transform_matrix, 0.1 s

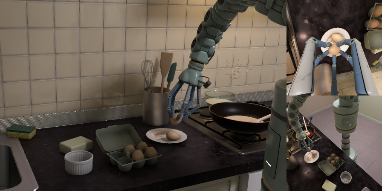R 403 -439 95, 27 14 -95, 95 -21 24, 36, tips 0 -24 191, 22 -7 192, 15 20 191, -14 19 191, -23 -7 191. Camera 350 929 541, 13 -96 -26, -99 -15 4
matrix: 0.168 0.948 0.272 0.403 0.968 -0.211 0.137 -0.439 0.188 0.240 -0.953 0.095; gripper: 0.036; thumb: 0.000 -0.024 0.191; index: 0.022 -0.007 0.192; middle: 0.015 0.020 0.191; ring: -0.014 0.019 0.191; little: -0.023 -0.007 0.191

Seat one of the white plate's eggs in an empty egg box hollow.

matrix: 0.269 0.942 0.203 0.426 0.944 -0.299 0.139 -0.399 0.191 0.154 -0.969 0.120; gripper: 0.022; thumb: 0.000 -0.013 0.188; index: 0.006 -0.002 0.186; middle: 0.004 0.006 0.186; ring: -0.004 0.005 0.186; little: -0.009 -0.003 0.186
